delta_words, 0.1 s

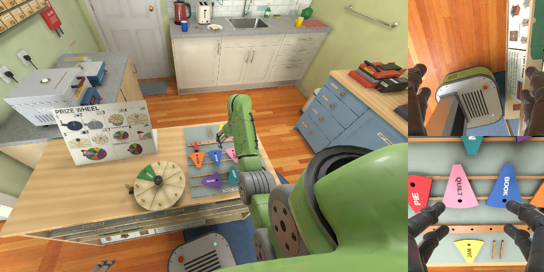R 144 651 471, -1 100 0, -98 -1 -18, 80, tips 19 -48 147, 18 48 147, -18 48 146, -18 -48 146. L -414 929 -85, 0 100 0, -4 0 100, 126, tips 18 74 147, 18 -74 147, -18 -74 147, -18 74 147. Base. Head -20 52. Camera 1614, 2 79 62, 100 -2 0

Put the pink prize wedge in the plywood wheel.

R right 31 down 25 away 10 cw 1 open 1t500501500i500500500m500500500r500500500 L right 0 tipaway 0
